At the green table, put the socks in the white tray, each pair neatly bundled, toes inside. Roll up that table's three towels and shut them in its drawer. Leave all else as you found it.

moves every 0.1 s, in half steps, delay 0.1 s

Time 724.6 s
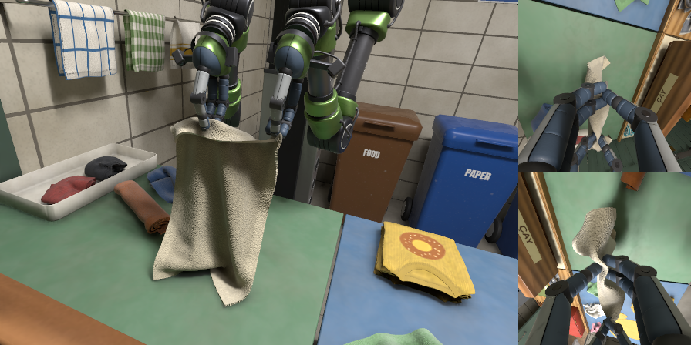C525 R479540388499597475533524591001t500488646i512506647m488506647e477555476 L510537377486597480471476407000t500505645i512494648m488498646e555557447

R530562579512500496500 L532564583512500496500
R529566577512500496500 L532568580512500496500
R530568575511500494500 L531572578512500496500
R529570573511500494500 L531574578512500496500
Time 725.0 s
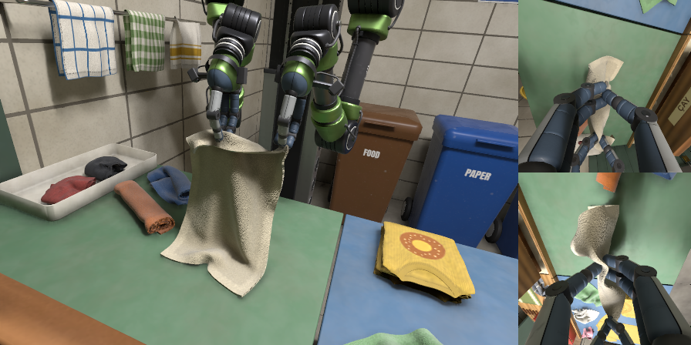C525 R484551400500598481533517593001t500488646i512506647m488506647e476560489 L516548390488598486470482406000t500505645i512494648m488498646e565561460

R529572573511500494500 L531576577512500496500
R528574571512500496500 L530576575512500496500
R527574569512500496500 L529576573512500496500
R526574568510500497500 L528578571510500497500
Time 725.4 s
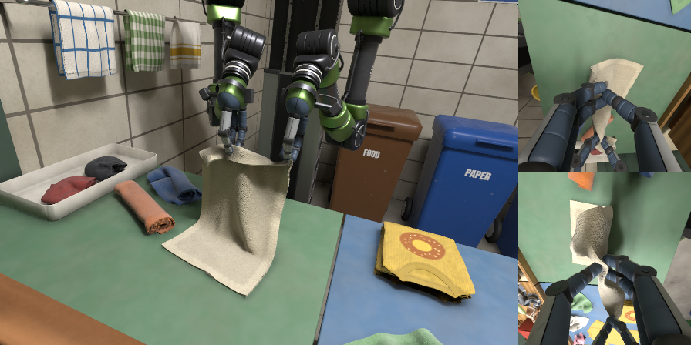C525 R489563412503599487533511594001t500488646i512506647m488506647e473562503 L521560402490599492470489405000t500505645i512494648m488498646e577562474

R525576566510500497500 L527580569510500497500
R525578566510500497500 L527582569510500497500
R524580564509500495500 L526582568510500497500
R524580564509500495500 L526584568510500497500
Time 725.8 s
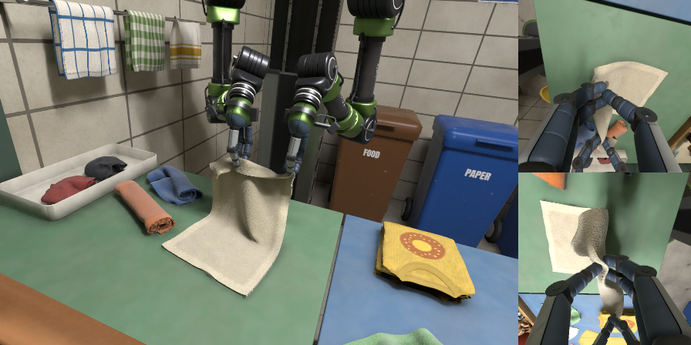C525 R493575422505600493534505594001t500488646i512506647m488506647e469562515 L525573413491600497470495405000t500505645i512494648m488498646e589560487

R524582564509500495500 L526584568507500496500
R524582564507500496500 L529584569507500496500
R525582566508500498500 L529582569508500498500
R524580564508500498500 L528580567508500498500
